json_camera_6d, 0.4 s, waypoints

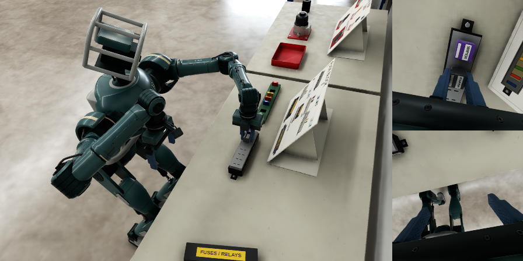R -107 72 1056, 8 72 69, -42 65 -63, 110. L 207 28 1315, 8 72 69, 91 23 -35, 27. Base. Camera 1012, -8 -72 -69
{"right": {"position": [-0.107, 0.072, 1.056], "rotation": [0.903, 0.236, -0.359, -0.421, 0.650, -0.632], "gripper": 0.110}, "left": {"position": [0.207, 0.028, 1.315], "rotation": [0.414, -0.651, 0.636, 0.907, 0.230, -0.354], "gripper": 0.027}, "base": [0.000, 0.000, 0.000]}

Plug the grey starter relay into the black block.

{"right": {"position": [-0.107, 0.072, 1.056], "rotation": [0.903, 0.236, -0.359, -0.421, 0.650, -0.632], "gripper": 0.110}, "left": {"position": [0.209, 0.039, 1.326], "rotation": [0.413, -0.652, 0.635, 0.907, 0.232, -0.352], "gripper": 0.000}, "base": [0.000, 0.000, 0.000]}
